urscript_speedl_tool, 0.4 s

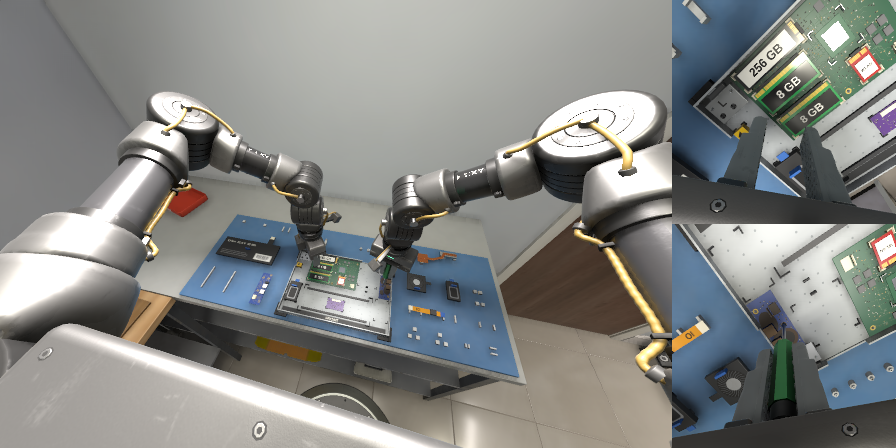R 150 579 336, 0 100 0, -85 0 53, 16. L -68 594 395, 0 100 0, 37 0 -93, 30. Base. Head 14 48. Camera 694, 0 74 67, 100 0 0

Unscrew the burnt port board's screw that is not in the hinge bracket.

speedl(in_tool([-0.001, -0.001, -0.018, 0.01, 0.00, 0.61]), a=5) # right
rq_move(255) # right
speedl(in_tool([0.000, 0.000, 0.000, 0.00, 0.00, 0.00]), a=5) # left
rq_move(185) # left
set_base([0.000, 0.000, 0.000])
set_head([0.00, 0.00])
